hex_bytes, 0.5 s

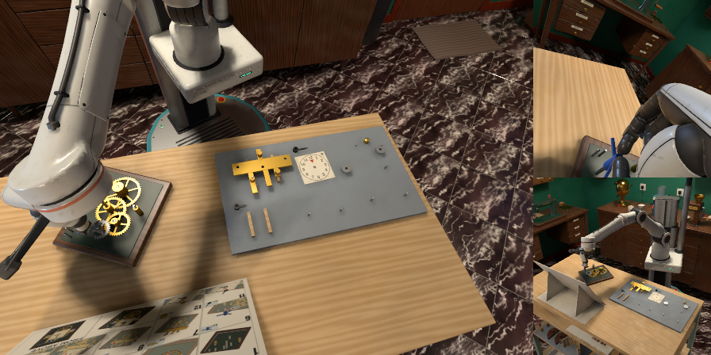R -372 571 209, -4 100 0, -90 -4 43, 0, tips 24 52 155, 26 79 157, 9 64 89, -14 61 79, -31 59 72. Base. Camera 661, 4 87 49, 100 -5 0

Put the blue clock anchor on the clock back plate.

8017F7821800800800FFF800800800800800800800800800800800800800800800800800800
